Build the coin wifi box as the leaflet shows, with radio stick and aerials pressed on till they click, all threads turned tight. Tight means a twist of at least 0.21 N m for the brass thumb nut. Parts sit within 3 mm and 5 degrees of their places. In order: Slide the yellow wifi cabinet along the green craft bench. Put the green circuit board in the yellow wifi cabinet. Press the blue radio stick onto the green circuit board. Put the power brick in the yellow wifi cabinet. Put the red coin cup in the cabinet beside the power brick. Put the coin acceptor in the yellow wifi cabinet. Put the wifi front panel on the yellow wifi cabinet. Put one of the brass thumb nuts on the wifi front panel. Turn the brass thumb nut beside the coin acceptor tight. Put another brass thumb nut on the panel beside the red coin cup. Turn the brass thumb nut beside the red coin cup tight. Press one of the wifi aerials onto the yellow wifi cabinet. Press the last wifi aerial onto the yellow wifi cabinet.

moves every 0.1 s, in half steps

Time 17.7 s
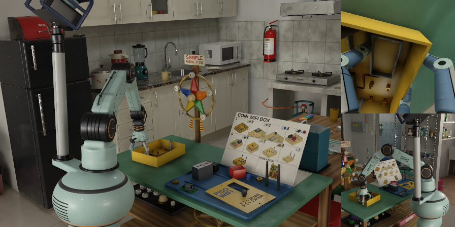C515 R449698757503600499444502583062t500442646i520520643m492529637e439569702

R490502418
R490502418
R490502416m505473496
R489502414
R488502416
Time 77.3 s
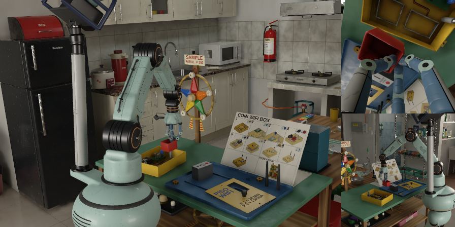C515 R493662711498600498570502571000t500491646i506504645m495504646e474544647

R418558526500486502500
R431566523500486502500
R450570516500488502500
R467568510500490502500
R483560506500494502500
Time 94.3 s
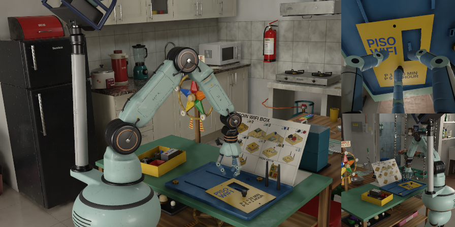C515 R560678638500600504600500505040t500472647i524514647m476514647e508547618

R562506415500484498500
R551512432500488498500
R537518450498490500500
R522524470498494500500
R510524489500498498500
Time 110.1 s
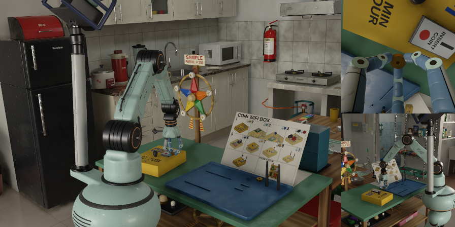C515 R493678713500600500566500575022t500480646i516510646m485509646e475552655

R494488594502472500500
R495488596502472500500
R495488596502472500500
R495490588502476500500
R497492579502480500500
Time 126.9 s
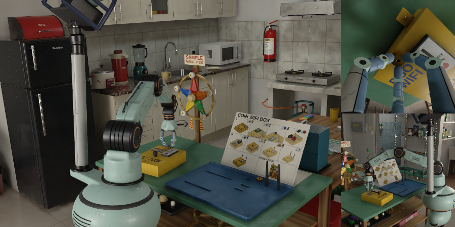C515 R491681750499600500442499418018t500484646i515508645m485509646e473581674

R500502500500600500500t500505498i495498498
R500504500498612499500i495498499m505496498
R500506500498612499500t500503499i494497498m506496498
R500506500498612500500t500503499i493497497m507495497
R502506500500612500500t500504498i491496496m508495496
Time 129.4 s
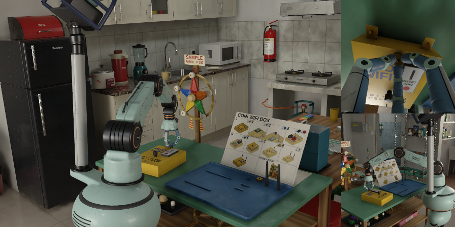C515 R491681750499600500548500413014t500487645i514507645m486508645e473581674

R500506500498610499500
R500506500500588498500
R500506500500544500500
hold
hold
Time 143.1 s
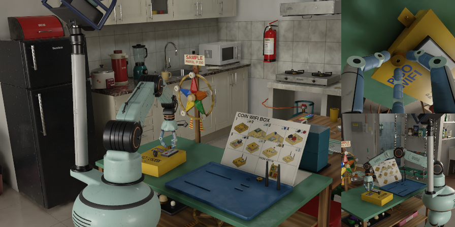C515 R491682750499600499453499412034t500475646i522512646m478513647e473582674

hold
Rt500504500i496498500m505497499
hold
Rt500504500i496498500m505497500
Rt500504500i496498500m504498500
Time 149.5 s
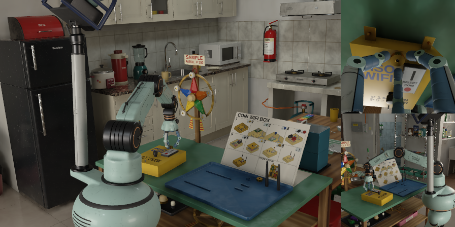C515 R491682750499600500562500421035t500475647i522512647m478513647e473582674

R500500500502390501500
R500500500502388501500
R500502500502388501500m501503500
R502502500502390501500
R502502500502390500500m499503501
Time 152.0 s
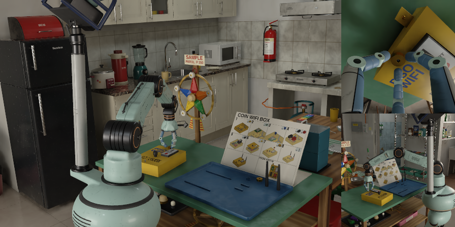C515 R491682750499600499449498414033t500475647i520512646m478513646e473582674

hold
Ri501500500
Rt500502500i497499500m501499500
Rt500505500i495498500m504498500
Rt500505500
Rt500505500i495498500m504498500
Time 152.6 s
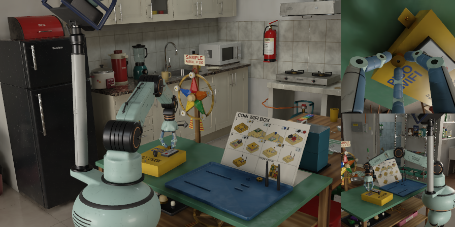C515 R491682750499600500452499412027t500479647i518510647m481511646e473582674

Rt500505500i495497500m504498500
Rt500505500i495497500m504498500
Rt500503498i495497497m504497498
Rt500508495i489494493m510494494
R498502500500502500500t500512493i483490489m516490490
R498500500500530500500t500509496i488493493m511493494
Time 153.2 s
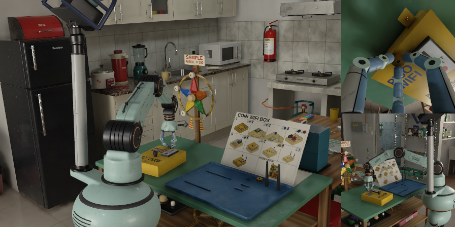C515 R491682750499600500452499412015t500486644i513507645m486508645e473582674

R500502500498570500500t500502500i494497498m505497498
R500502500498596500500t500502500i493497497m506497498
R500502500498602500500t500503499i492496496m507496497
R500504500498602500500i491495495m508495496
R500504500498602499500t500504498i489495494m509495495
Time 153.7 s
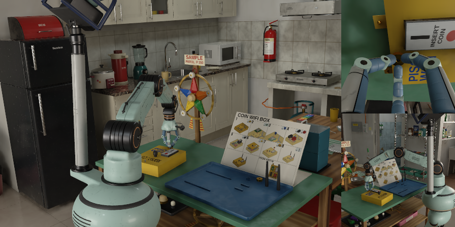C515 R491682750498600500403498475014t500487644i513507645m486508645e473582674

R500502500498602499500t500505497i488494493m510494494
R500502500498602500500t500506497i487493493m511494494
R500502500498602500500i487493492m512493493
R500502500498602499500
R502502500498602499500
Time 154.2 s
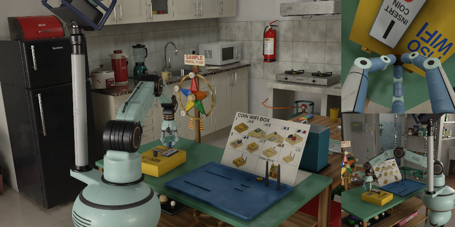C515 R491682750499600499423499564013t500487644i513507645m486508645e473582674

R502502500500602500500
R502502500500602500500
R502500500498602499500
R502500500498602499500
R501500498498602500500
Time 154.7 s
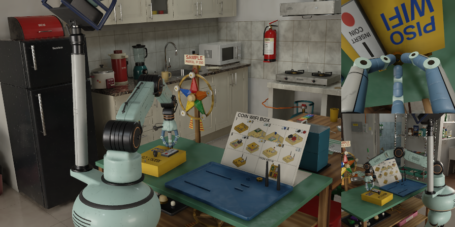C515 R491682750499600500508501600014t500487644i513506645m486508645e473581674

R501500498498602500500
R501500498498600499500
R500500498498572499500
R500500498500532500500
hold
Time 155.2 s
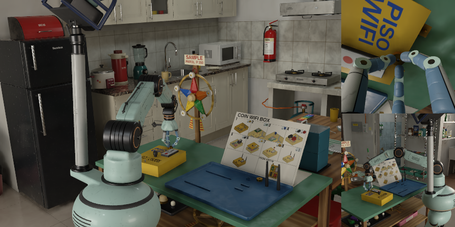C515 R491682750499600499570501571015t500486644i516505645m488510645e473582674

Rt500507496
hold
Rt500505497i487497494m508493495
Rt500497500i496501498m500497499
Rt500490502i504506501m493501501
Rt500489503i506508502m491502502
Ri508508502m490503502
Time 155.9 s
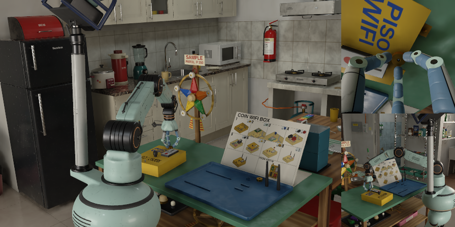C515 R491682750499600500571501571028t500477646i519510646m481511646e473581674

Rm494502501
Ri502502500m498501501
R500500500500498500500
R500500500500474500500i499499500
R500500500500444500500m501500500
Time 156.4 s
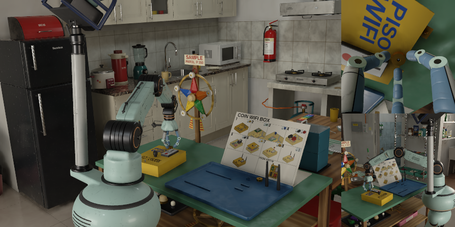C515 R491682750499600499561501580034t500475647i522513647m478512647e473581674

R500500500500448500500
R500500500500474500500
hold
hold
R500506500
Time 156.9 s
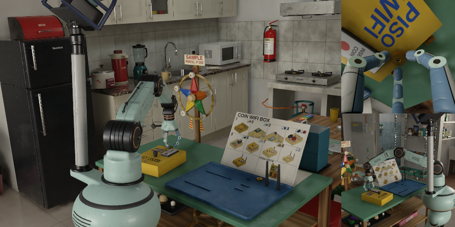C515 R491682750499600499545501589034t500475647i522512647m478513647e473582674

R500512502
R500514502
R500508500
R500502500
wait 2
Rt500506500i495497500m505497500
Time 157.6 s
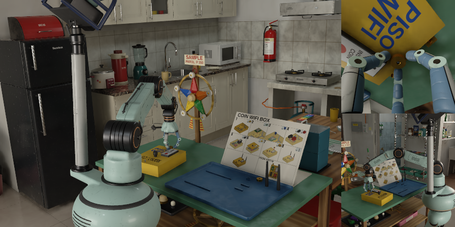C515 R491684750499600499545501589034t500475647i522512647m478513647e473583675

hold
Rt500506500i495497500m505497500
Rt500501500i495497500m505497500
Rt500505498i494497498m506497498
R500502500t500514493i483491491m516491491
Rt500523488i474485482m526485482
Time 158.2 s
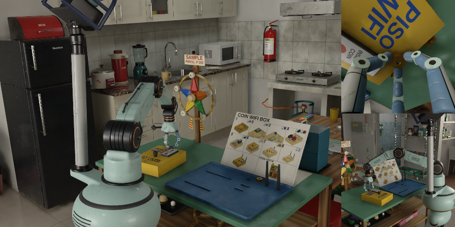C515 R491684750499600499545501589022t500481647i517510647m484509647e473583675

Rt500525486i471483479m528484479
R500500500500508500500t500524487i472483480m528484480
R500500500500522500500
R500500500500532500500t500523487
R500500500500534500500i472485480m526483481
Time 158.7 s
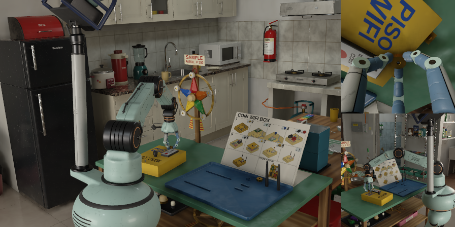C515 R491684750499600499557501582021t500482646i517508646m486511646e473583675

R498500500500534500500
R499500502500534500500i470488480m524481481
R499500502500534498500
R500498502500534498500i468490480m522478481
R500498502500530500500i468492480m521476481
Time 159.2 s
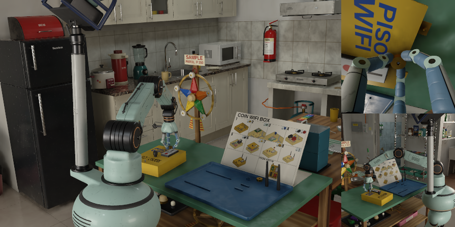C515 R491684750499600499580501560020t500482646i517504645m487514646e473583675

R502498500500520500500i469494482m521474481
R502498500500514500500
R502498500500512500500i469496482m520472480
R501498498500512500500
R501498498500512500500i469498482m519470480
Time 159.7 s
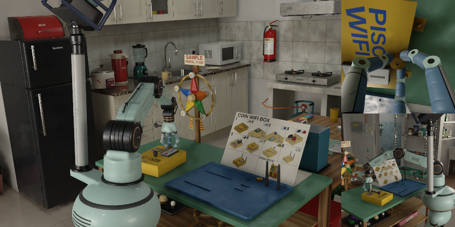C515 R491684750499600499588501548020t500482646i517503645m488515646e473583675

R501498498500512500500
R501498498500512500500t501523487i468500483m518468480
R501498498500512500500
R500500500500496500500t501523487i468502483m518467479
hold
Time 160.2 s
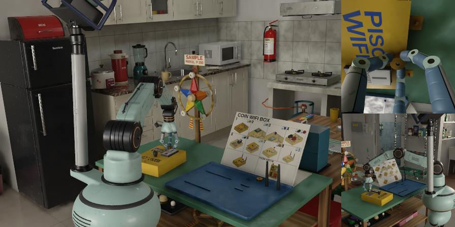C515 R491684750499600499590501543020t500482646i516503645m487514646e473584675

Rt501523487i468503483m518466479
R501500498
hold
Rt501515493i480500491m513477489
Rt500503499i496500499m502496499
Rt500498500i501501500m499501500
Rt500496500i503502500m497502500
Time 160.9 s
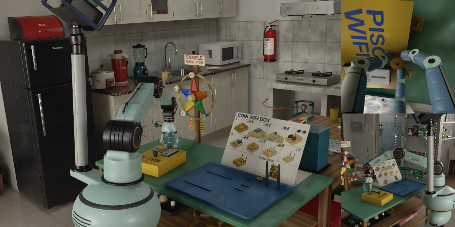C515 R491684750499600499589501545024t500480647i519504646m486516646e473584675

Rt500495500i504505500m494501500
Rt500494500i504507500m492500500
Rt500497500i503508501m492499501
Ri501505501m493498501
Rm494497501
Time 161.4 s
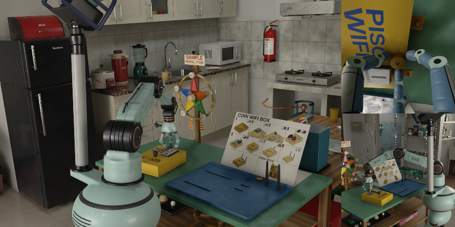C515 R491684750499600499590501544036t500474647i522513647m477514646e473583675

Rm495497500
hold
Rm498499500
Rm500499501
R501492498m501500501
R507474494
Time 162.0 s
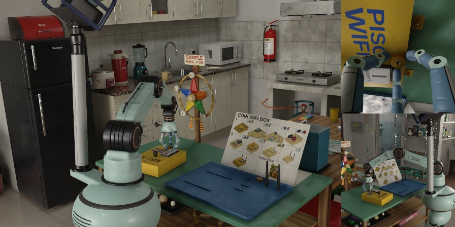C515 R491683750499600499590501544037t500474647i522513647m475512647e473583675

R520462483501498498500m503501500
R546468462504496493500
R569478444507494486500
R580488431509494477500
R583496428510492467500m501500500
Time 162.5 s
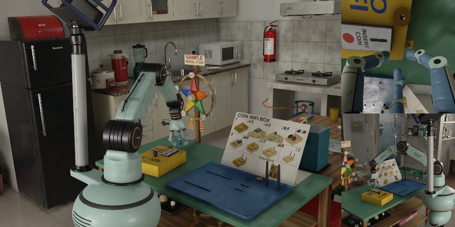C515 R507677737513599506587486548036t500475647i522513647m477513647e477568666

R581500429511492460500
R578500432508494457500
R580500431504494456500
R580502433501492461500
R586502430495492470500
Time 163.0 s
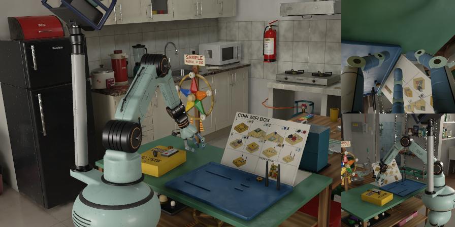C515 R530677718546588513572455553035t500475647i522513647m478513647e479557658

R592500428487494481500
R595500425483496488500
R595500423482496494500
R595500423483494498500
R595500423483494506500
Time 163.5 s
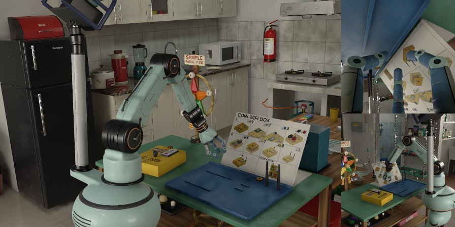C515 R555677697551586502566459563035t500475647i522513647m478513647e491556650

R593500426482496521500
R592498428485494532500
R588498431491492539500
R587500434496492542500
R585506434500492543500
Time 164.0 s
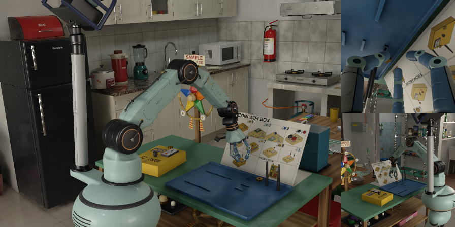C515 R579677677521598496571488570035t500475647i522513647m478513647e509562639

R583512436503490538500
R578522440505490530500
R567532447505492519500
R548540460502496510500
R527540477501496504500
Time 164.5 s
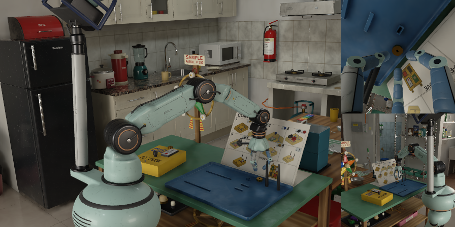C515 R596685664500600500567500574035t500475647i522513647m478513647e526581630

R512536491
R503526497
hold
R500502500500500500500
hold
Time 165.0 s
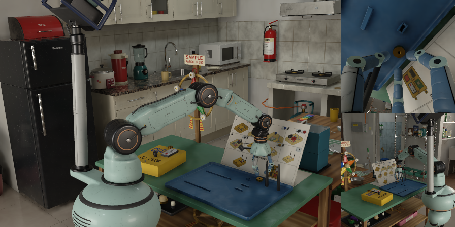C515 R597689663499600500567500575035t500475647i522513647m478513647e528585630

hold
hold
R498508500
R496518501
R496528501
R496532501
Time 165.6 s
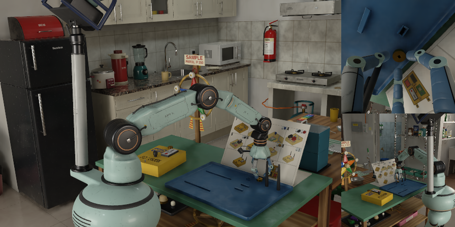C515 R596694663499600500567500575035t500475647i522513647m478513647e528587630

R498530500
R500524500
R500516500
R500512500
hold
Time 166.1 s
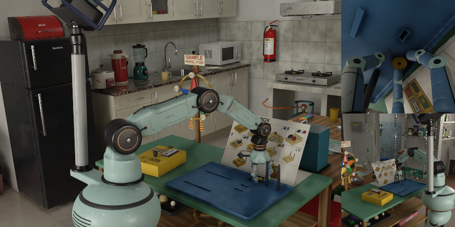C515 R596699663500600500567500575035t500475647i522513647m478513647e529591630

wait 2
Rt500505500i495497500m505497500
hold
Rt500505500i495497500m505497500
Rt500505500i495497500
Rt500505500i499500499m501500499
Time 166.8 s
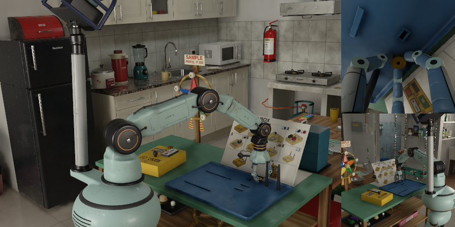C515 R596699663500600500567500575025t500480647i518510647m482510647e529591630

Rt500501500i497499499m503499499
Rt500505497i491495495m510495495
Rt500509495i485491492m516491492
Rt500512493i482489490m518489490
Rt500512494m517490491
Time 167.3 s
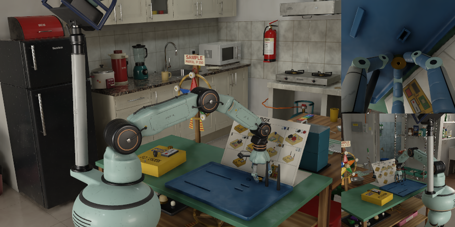C515 R596699663499600500567500575022t500482646i517509646m483509646e529591630

Ri483491491
hold
hold
R494480501500496500500
R485460506500488500500
R460458514500476500500
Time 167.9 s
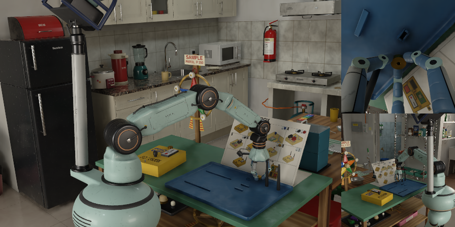C515 R594695664500600500564500577022t500482646i517509646m483509646e528587631

R435468520500462500500
R415476525500452500500
R408482529500446500500
R408486529498444500500
R410488528498442500500
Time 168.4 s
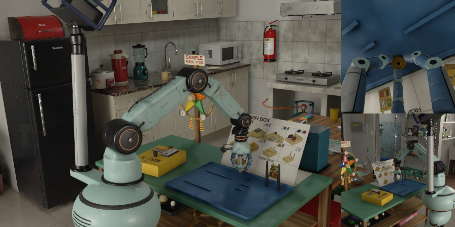C515 R573688670501600500524500597022t500482646i517509646m483509646e517569635

R412490528500440502500
R416490527500442502500
R416488527500440500500
R418488526500440500500
R420490526500440502500
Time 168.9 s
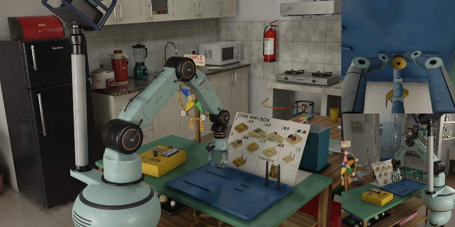C515 R549686678501600500468500595022t500482646i517509646m483509646e505558639

R422492525499440502500
R424490525500440500500
R421490523500440500500
R423490523500440500500
R427490522500440502500
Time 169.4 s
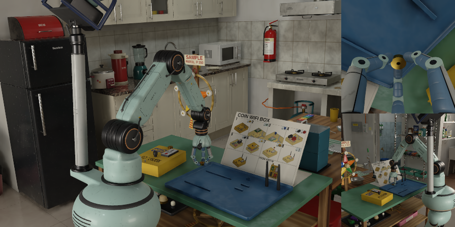C515 R528683684501600500422500562022t500482646i517509646m483509646e494552643

R428492524500440502500
R426490524500440500500
R423490523500440500500
R425490522500440500500
R426492524500440500500
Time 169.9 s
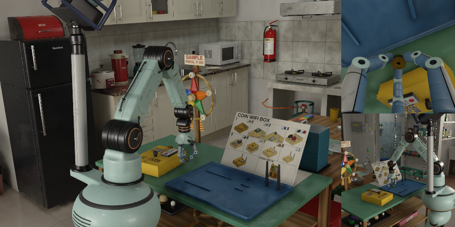C515 R508680691501600501401501510022t500482646i517509646m483509646e483547646

R426492524499440502500
R425490522499442502500
R423490523500442500500
R424490525500440500500
R422490525500440502500
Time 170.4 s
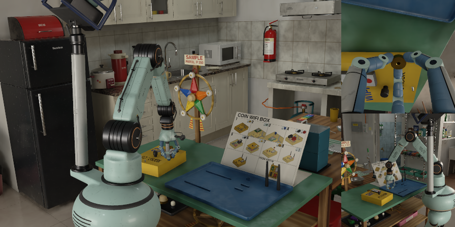C515 R487678697501600500411501455022t500482646i517509646m483509646e472545649

R420490526500440502500
R419490524500442500500
R423490523500448500500
R429492521500452502500
R441492519500460502500
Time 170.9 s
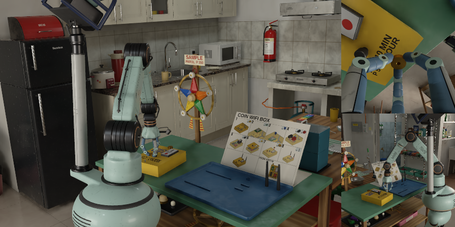C515 R466675704500600500445500416021t500482646i517509646m483509646e461544651

R454494515500470502500
R466496510500478502500
R475498508500486500500
R486498503500492500500
hold
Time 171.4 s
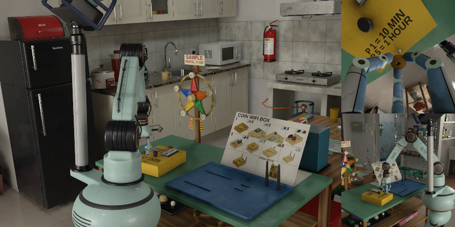C515 R458674706500600500462500407021t500482646i517509646m483509646e457544652

R502500500
hold
hold
hold
R500502500
R500506500i483492492
